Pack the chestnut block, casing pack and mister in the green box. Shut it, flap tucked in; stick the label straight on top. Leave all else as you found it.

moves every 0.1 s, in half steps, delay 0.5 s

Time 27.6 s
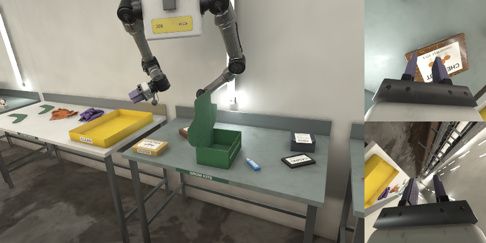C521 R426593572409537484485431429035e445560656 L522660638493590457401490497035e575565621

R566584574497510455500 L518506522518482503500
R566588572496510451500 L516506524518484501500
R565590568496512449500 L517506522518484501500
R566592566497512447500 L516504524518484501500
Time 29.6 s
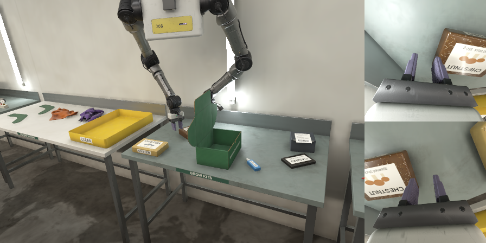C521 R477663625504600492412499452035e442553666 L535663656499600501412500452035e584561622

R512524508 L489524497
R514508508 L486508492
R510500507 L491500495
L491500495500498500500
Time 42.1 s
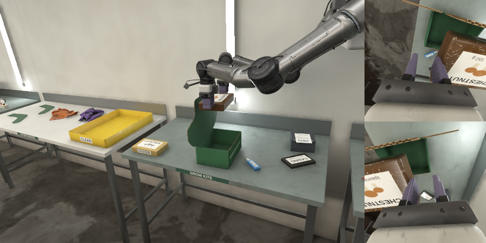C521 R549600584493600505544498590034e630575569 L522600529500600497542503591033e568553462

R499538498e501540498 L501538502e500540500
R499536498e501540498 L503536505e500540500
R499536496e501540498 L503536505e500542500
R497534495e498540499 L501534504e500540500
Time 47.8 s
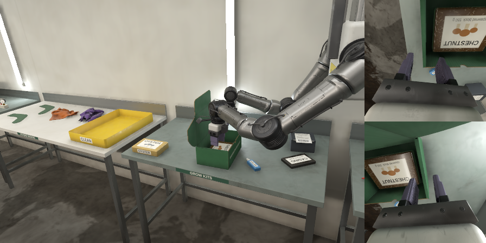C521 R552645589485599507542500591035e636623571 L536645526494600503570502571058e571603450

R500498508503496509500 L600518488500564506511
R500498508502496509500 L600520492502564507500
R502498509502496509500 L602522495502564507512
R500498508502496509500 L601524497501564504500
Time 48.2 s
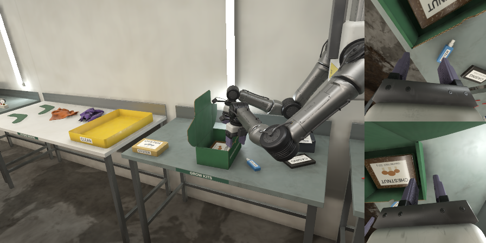C521 R552644591477597509537500593035e639625573 L557647522490599508595507531073e574605437

R500498508502496507500 L601524499501564504500
R500500508504498507500 L601524503503564505500
R502502509503498509500 L603526506503564505500
R502502507502498509500 L604528508503564505500
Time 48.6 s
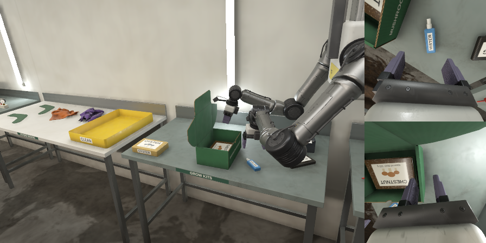C521 R552643592470595509534501594035e642626574 L579652519489599514598513483093e577607432

R502502509502498507500 L605530512505564506500
R500502508502498509500 L602532516505564506500
R500504508500500508500 L601534518505562506500e510518551
R502508507500500506500 L587532517503552503500
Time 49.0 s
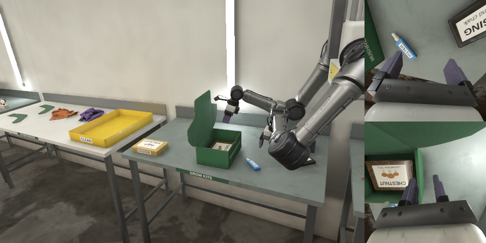C521 R552643594464593511531501595035e645627575 L601657520493598519577517439094e579610433

R501508504 L564528515501538502500
R499504502501500502500 L535516508502520501500
hold
L498500499
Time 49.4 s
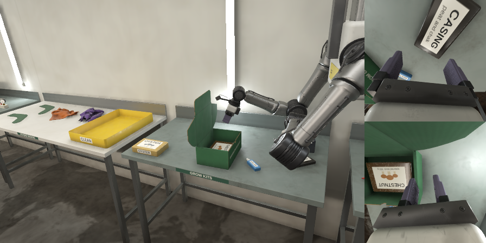C521 R552644596459590511530502595035e647628575 L624664523499597524539523411094e582614442

R498500499 L498500499500500500500
L499502502
L496518499
L494534498
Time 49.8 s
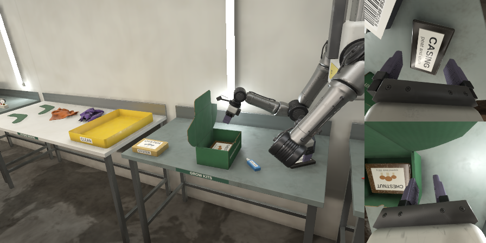C521 R553645597457590512530502595035e649629576 L633668525503597525522524405094e584616447

L494540498499498502500
L496536501
L495524509494500498500
L494512513489500497500
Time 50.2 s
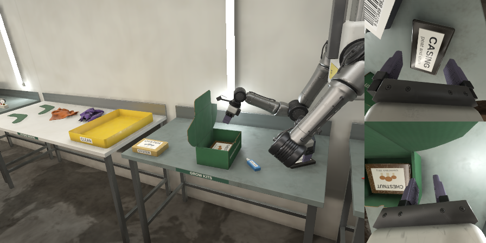C521 R553645597457589512530502595035e649629576 L633669525503597526522524405094e584616447

L496506513482500497500
L500510506476500495500
L501510502475500494500
L499510502476500495500
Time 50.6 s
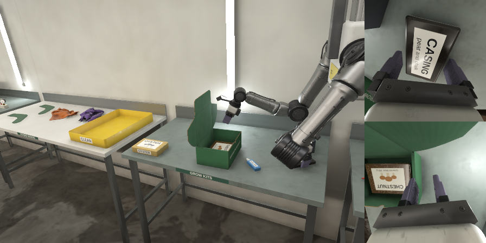C521 R553645596457590512530502595035e649629576 L632677525502597524522522405094e586618447

L499506502487500496500
hold
hold
L499500498500500500489
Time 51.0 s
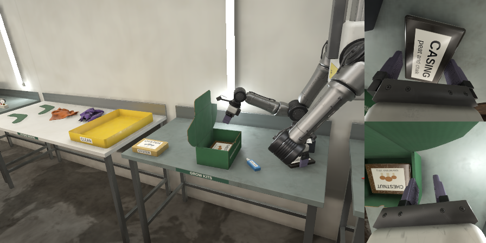C521 R553645596457589512530502595035e649629576 L631679527506600508523506403094e586618455

hold
hold
hold
hold
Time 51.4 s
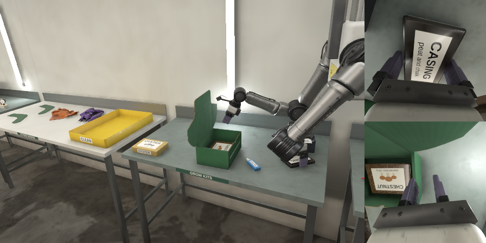C521 R552645596457589512530502595035e649629576 L631680527508600502523500403094e586618458

hold
L500500500500500500493
L500500500500500500504
hold
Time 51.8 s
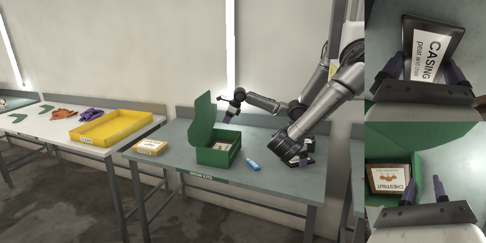C521 R553645596457589512530502595035e649629576 L631680527508600502523500403090e586617458

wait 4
L502476501
L499450502
R500500500 L495422503
L491400503499498502500
L481388509499492502500
L467390513500488500500
L442402520502480501500
L421418527502472501500
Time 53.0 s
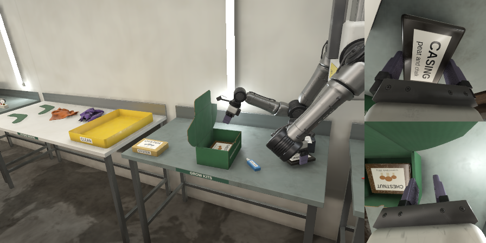C521 R553645596457590512530502595035e649629576 L631673527508600502523500403090e583615458

L405442532502468501500
L393462537502464501500
L387480537502462501500
L387492537502464501500
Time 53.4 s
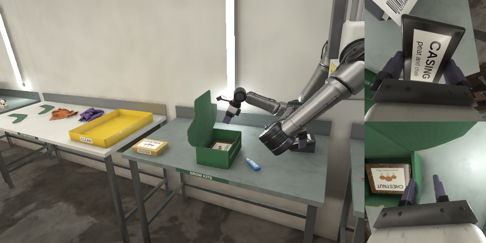C521 R553645596457590512530502595035e649629576 L625649529507600503530501405090e576607460

L387502537502466501500
L385510537502466501500
L385514537500468500500
L387518537500472500500
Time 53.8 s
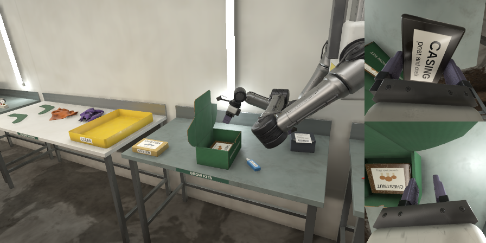C521 R553645596457589512530502595035e649629576 L604637537505600505553502415090e570601459

L387522537500474500500
L387524535498476499500
L387524535498478499500
L390524534499482502500
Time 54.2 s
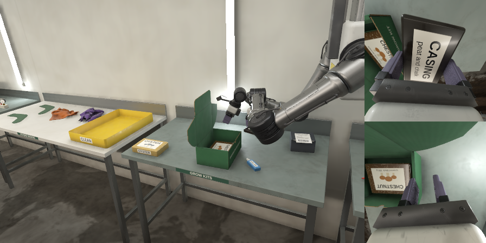C521 R553645596457589512530502595035e649629576 L579638545504600507573502432090e567597461

L408520527499488502500
L434518518499492502500
L466510511
L489504503
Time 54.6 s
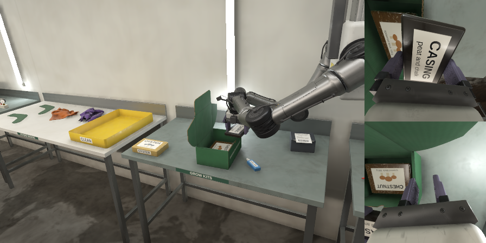C521 R553645596457589512530502595035e649629576 L554643552505600507585500447090e567593471

L500502500
hold
hold
hold
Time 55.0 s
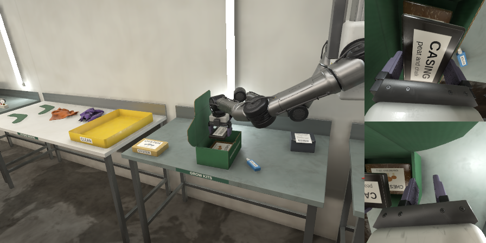C521 R553645596457589512530502595035e649629576 L536647557504600507589499455090e568589481

L500528500
L500556500
L504570501
L502568501500498500500
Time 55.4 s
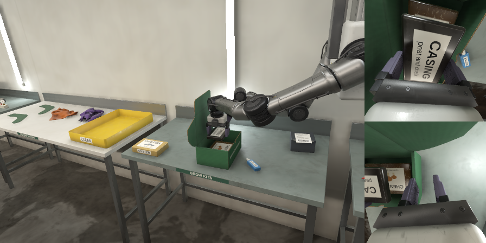C521 R553645596457590512530502595035e649629576 L536647558503600507589500455090e568589481

L500558500
L498542499
L499528502
L500520500500500500510
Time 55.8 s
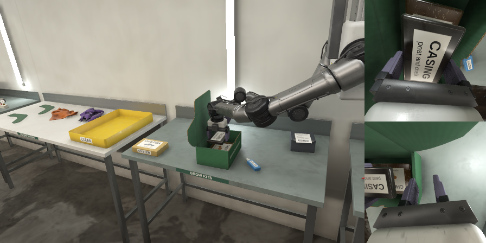C521 R553645596457590512530502595035e649629576 L536657558504600506589500455090e572592484

L499510502
hold
hold
hold
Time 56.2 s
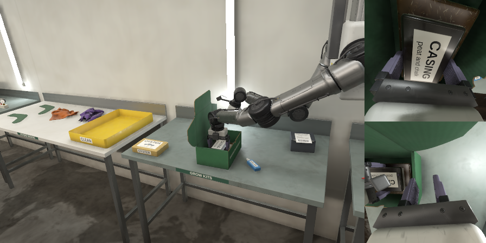C521 R553645596457590512530502595035e649629576 L536668557504600506590499456090e576595490

hold
hold
hold
L501482498
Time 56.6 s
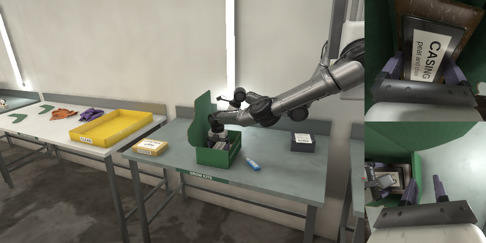C521 R553645596457589512530502595035e649629576 L536669558504600506590500455094e577595491

L501460498499500502500
L499438498e470484462
L501424498500500500496e466476461
L508418494
L519424485500494500486
L548452464498482499500
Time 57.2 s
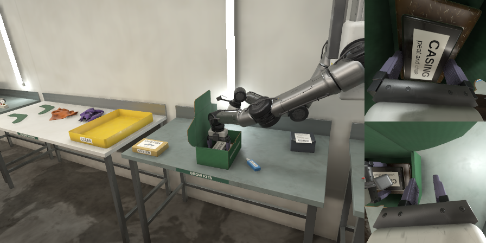C521 R553645596457590512530502595035e649629576 L536665558503600506590500456094e575594487

L578482442496472499481
L595506426496462499500
L599518421496456499485
L595532420494452498500
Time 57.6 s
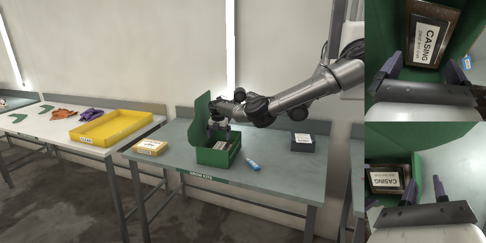C521 R552645597457589512530502595035e649629576 L538648556502600506590501457086e568591478

L589546420494448498500e534548422
L579568425494448498500
L563586437496454499500
L539586461496470499500
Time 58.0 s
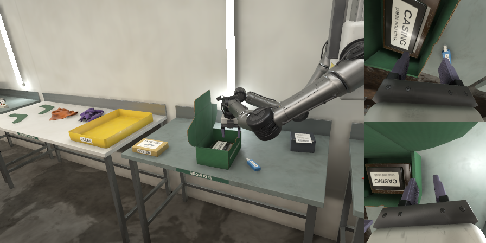C521 R553645596457590512530502595035e649629576 L557647541500600505598500482059e569599458

L518572482498486499500
L504542495
hold
hold
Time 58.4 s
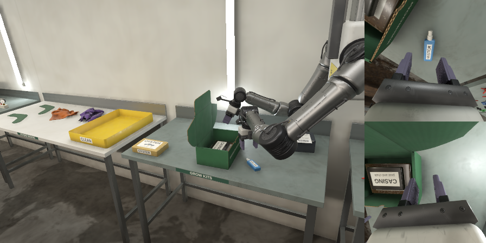C521 R553645596457590512530502595035e649629576 L573661526500600501598500520056e578610444

hold
hold
hold
L498522499
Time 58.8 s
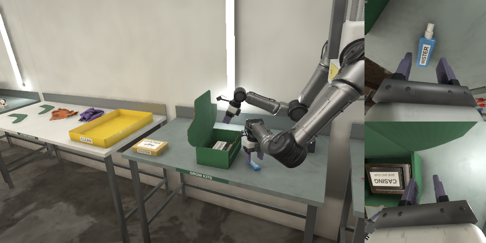C521 R553645596457589512530502595035e649629576 L576671523500600500597500526056e582614442

L496544501499500502490
L499546502
L499534502
L500520500
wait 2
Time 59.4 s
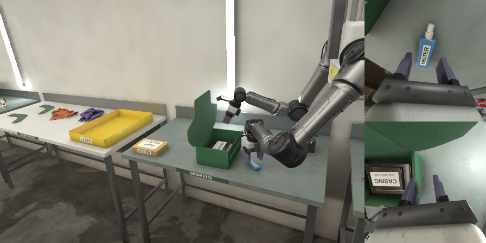C521 R552645596457589512530502595035e649629576 L575674523500600500597500526056e583615443

L498498499500500500481
hold
hold
hold
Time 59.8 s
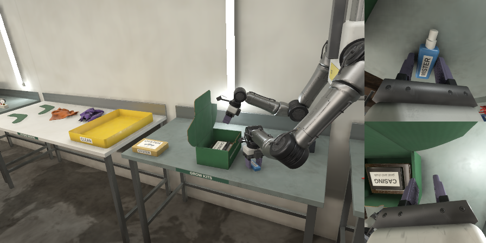C521 R553645596457589512530502595035e649629576 L575680524499600500597501525046e584616444

hold
hold
L500478500
L500452500
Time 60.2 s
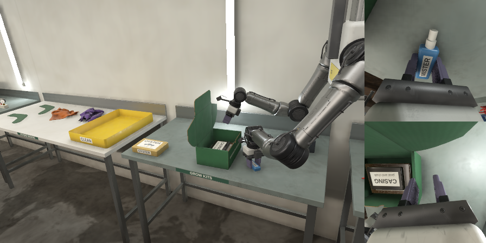C521 R553645596457589512530502595035e649629576 L575680523499600500597501525034e584616444

R500498500 L499422504500502500500
R500494500 L495402509498508499500
R502492501502498501500 L482394526498516499500
R502488501503496503500 L467400542498524499500e453452540
R502488501503494503500 L447418559500530500500
